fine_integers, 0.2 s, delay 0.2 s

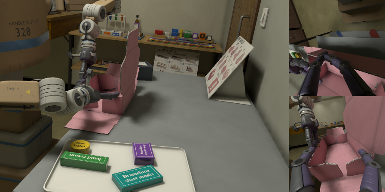R 413 -98 870, 8 99 -10, 98 -10 -19, 118, tips 0 -67 146, 0 67 147. L 325 -8 838, 10 -46 -88, 5 89 -46, 0, tips 0 -26 137, 0 -34 156. Base. Camera 708 -1078 1212, -12 93 -33, 98 17 10
41255,-9778,86971,-14283,-10844,-10828,11812,0,-6734,14626,0,6738,14668,32487,-763,83837,311,29460,-7268,0,0,-2643,13654,0,-3401,15635,0,0,0

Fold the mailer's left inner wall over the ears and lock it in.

41138,-9830,85117,-13855,-11901,-11729,12610,0,-6730,14629,0,7495,14386,34111,-680,83864,315,29474,-7261,0,0,-3828,12876,0,-2190,15490,-1,-8,-1
